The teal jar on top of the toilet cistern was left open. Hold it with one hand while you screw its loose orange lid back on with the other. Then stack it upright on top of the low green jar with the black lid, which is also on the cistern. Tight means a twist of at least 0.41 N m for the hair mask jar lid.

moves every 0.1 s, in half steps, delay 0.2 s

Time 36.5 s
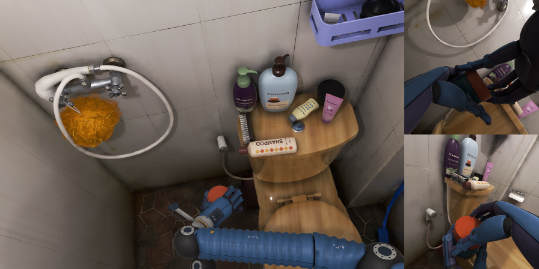C563 R472787334494586550588481544085t520495645i522594643m505596643r489591638e574738273 L481792334577477560561499421081t515506644i522406643m505413643r488411638e483797166

Rt498530502 Lt500505499i500499500m500497500r500496500
R504494498 Li500503500
R512492503 Lt500498500m500502500
R522486507500496500500t499534504i499477498m500486498r502494500
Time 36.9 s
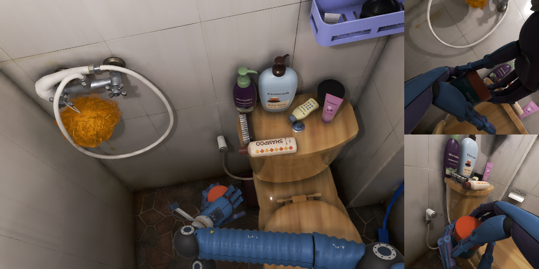C563 R472787334494586550588481544086t517494644i522594643m506596643r489592637e574738273 L481792334576477560562499421112t515522641i523395642m506395642r489396637e484797166

R541474513502492502500
R559460518504486502500e580490533
R571436519508478505500e605478545
R573416517509472509500e621470546
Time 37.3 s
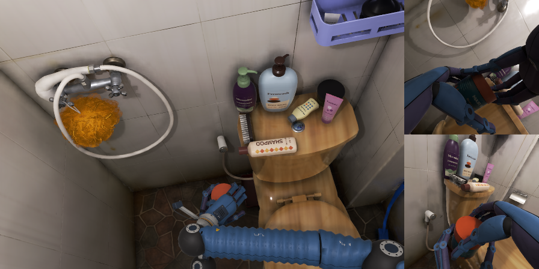C563 R476784336492586550586481547086t516494644i523594643m506596643r489592638e580738275 L481792334576477560562499421108t515520641i523397642m506397642r489396638e484797166

R575404515511470511500e630466541
R573400515513470511500e628462533
R573402523513474509500e617458526
R572406531511482509500e603456521
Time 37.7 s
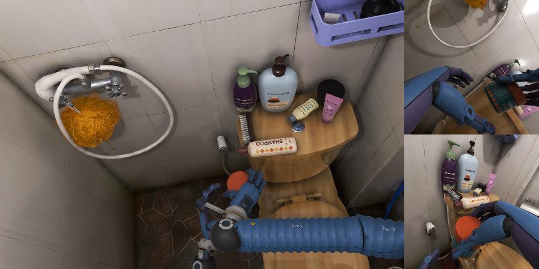C563 R491768340477582553577482561086t515495644i523594643m506596643r489593638e606732285 L481792334576477560562499421108t515520641i523397642m506397642r489396638e484797166

R571412541510492507500e585458516
R571416549508502505500e567462513 L500496498
R570418557504508504500e551462509
R570424561502514502500e538464509
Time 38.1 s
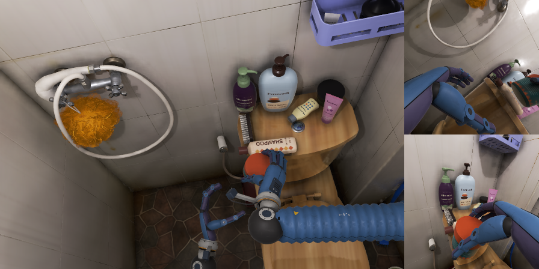C563 R505749347465575556569480569086t515495644i523594643m506596643r489593638e629723289 L481793334576477560562499421108t515520641i523397642m506397642r489396638e484797166

R568426567502520500500e523464512
R568432569502526500500e511466513
R565432571502528500500e503466512
R565430573502528500500t499532503i499476497m501484497e499462512
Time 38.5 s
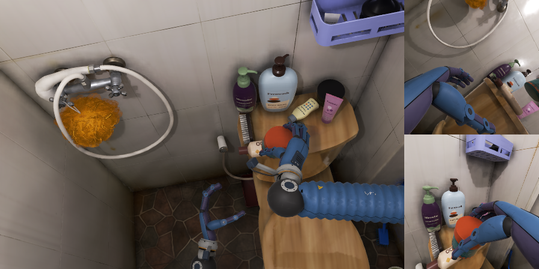C563 R521733360469573561576480562086t515495644i523594643m506596643r489593638e638714292 L481792334576477560562499421108t515520641i523397642m506397642r489396638e484797166

R565434573500526498500e497462512
R567438573498526498500e497464512
R569444575498526498500e495464512
R571452577496524498500t502531504m500484498r501493499e495464512
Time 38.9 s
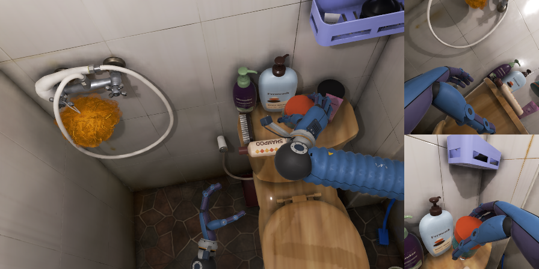C563 R536719377483573566587480545086t514495644i523594643m506597642r490593638e639706294 L481792334576477560562499421108t515520641i523397642m506397642r489396638e484797166

R573468581490520495500e495466510
R577488581486516493500e493474508
R573514577483508491500e496482504
R568538569479502491500e496492502
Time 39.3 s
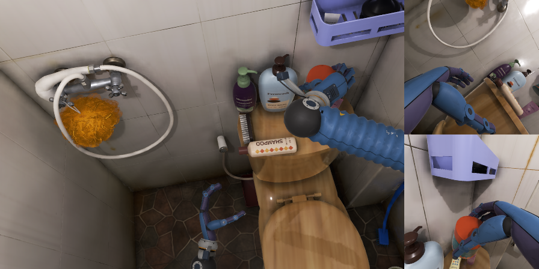C563 R552711394495576564593480531085t514496644i523594642m506597642r490593637e639698297 L481792334576477560562499421108t515520641i523397642m506397642r489396638e484798166

R553556552482500493500e490506501
R534566536488500495500e486518499
R517568521494500496500t503530503m499484498r500492500e484526497
R505564508498500498500e486530495
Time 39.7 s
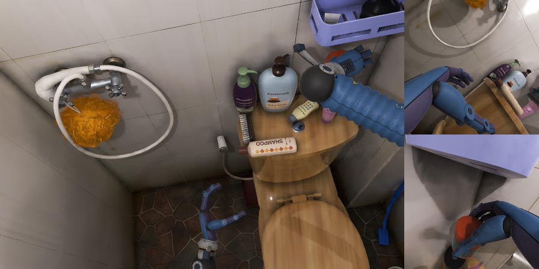C563 R566719409502585553593479530085t514496644i523594642m506597642r490593637e638696297 L481792334576477560562499421108t515520641i523397642m506397642r489396638e484797166

R500562502e486530495
R500556502
R502544500
R500526500
